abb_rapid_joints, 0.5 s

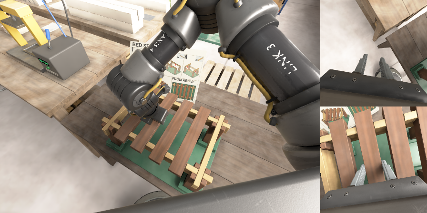R joints 111 -11 -122 114 -70 -2 71, 442 -56 195, 28 -24 -93, -64 -77 0, 45. L joints 113 78 -112 110 -73 -7 -55, 478 535 256, 34 3 -94, 9 -100 0, 36. Torso joints 791. Base. Head -10 53. Camera 123 -12 698, 59 -10 -80, -17 -98 0
T_ROB_R: MoveAbsJ [110.5,-11.4,-122.1,114.2,-70.0,-2.2,70.9], vmax, fine, tool0;
T_ROB_R: g_MoveTo 45.4;
T_ROB_L: MoveAbsJ [113.1,78.4,-111.8,109.5,-73.1,-6.7,-55.0], vmax, fine, tool0;
T_ROB_L: g_MoveTo 35.6;
Set_torso [791.0];
Set_base [0.0,0.0,0.0];
Set_head [-10.0,53.1];

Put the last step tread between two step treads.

T_ROB_R: MoveAbsJ [108.8,-11.6,-123.3,113.1,-69.7,-3.6,70.4], vmax, fine, tool0;
T_ROB_R: g_MoveTo 31.4;
T_ROB_L: MoveAbsJ [113.0,78.1,-111.8,109.3,-73.0,-6.7,-55.0], vmax, fine, tool0;
Set_base [0.2,0.0,0.0];
